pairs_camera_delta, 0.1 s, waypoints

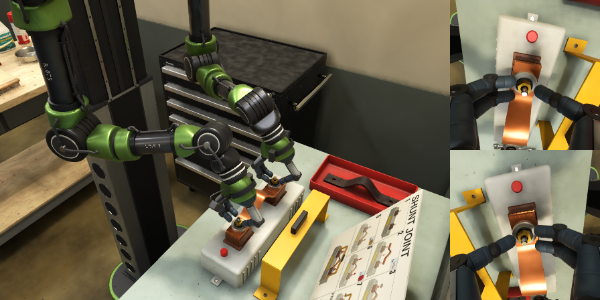R 34 180 886, 2 78 62, -76 -39 52, 24, tips 0 -21 129, 12 20 131, -12 20 130. L 140 88 999, 3 79 62, 86 30 -42, 23, tips 0 21 129, 12 -19 130, -12 -20 131. Base. Camera 1683, -2 -78 -62

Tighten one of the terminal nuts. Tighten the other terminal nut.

R: position x=-1 y=+0 z=+0 rotation rx=+0.1 ry=+0.1 rz=-0.1 grip=-1 thumb thumb_x=+0 thumb_y=+0 thumb_z=+0 index index_x=+0 index_y=+0 index_z=+0 middle middle_x=+0 middle_y=-1 middle_z=+0 | L: position x=-1 y=+0 z=+0 rotation rx=-0.2 ry=-0.1 rz=+0.0 grip=+1 thumb thumb_x=+0 thumb_y=+1 thumb_z=+0 index index_x=+0 index_y=+1 index_z=+0 middle middle_x=+0 middle_y=+0 middle_z=-1 | base forward=+0 left=+1 turn_left=+0.0
